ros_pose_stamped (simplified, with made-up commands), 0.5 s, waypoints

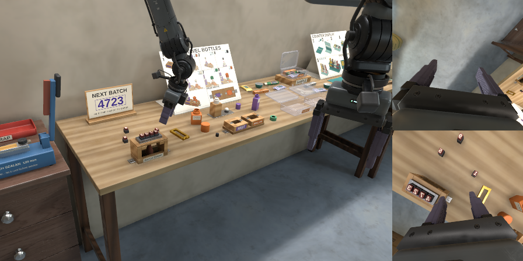R -9 -518 121, -5 -30 -95, -100 7 3, 55. L 459 -60 328, 0 0 -100, -38 -93 0, 94. Base. Camera 990 -262 620, -87 -12 -47, -17 98 5
right_pose: {position: {x: -0.0095, y: -0.5180, z: 0.1214}, orientation: {x: 0.677, y: -0.720, z: 0.095, w: 0.121}}
right_gripper: {position: 0.0550}
left_pose: {position: {x: 0.4591, y: -0.0603, z: 0.3284}, orientation: {x: 0.982, y: -0.191, z: 0.001, w: 0.002}}
left_gripper: {position: 0.0940}
base: {forward: 0.0000, left: 0.0000, turn_left: 0.000}

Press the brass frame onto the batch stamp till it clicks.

right_pose: {position: {x: -0.0839, y: -0.4801, z: 0.0750}, orientation: {x: 0.446, y: -0.870, z: 0.093, w: 0.186}}
left_pose: {position: {x: 0.4590, y: -0.0604, z: 0.3283}, orientation: {x: 0.982, y: -0.191, z: 0.001, w: 0.002}}
base: {forward: -0.0001, left: 0.0000, turn_left: 0.000}
